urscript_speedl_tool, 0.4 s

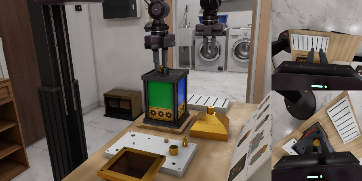R 85 191 916, 0 100 0, 85 0 52, 24. L 309 169 1054, 0 100 0, 88 0 -47, 18. Base. Camera 376, -2 29 96, 100 6 0

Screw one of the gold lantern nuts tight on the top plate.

speedl(in_tool([-0.002, 0.000, 0.000, -0.01, 0.02, 1.90]), a=5) # right
rq_move(255) # right
speedl(in_tool([0.000, 0.000, 0.000, 0.00, 0.00, 0.00]), a=5) # left
rq_move(214) # left
set_base([0.000, 0.000, 0.000])
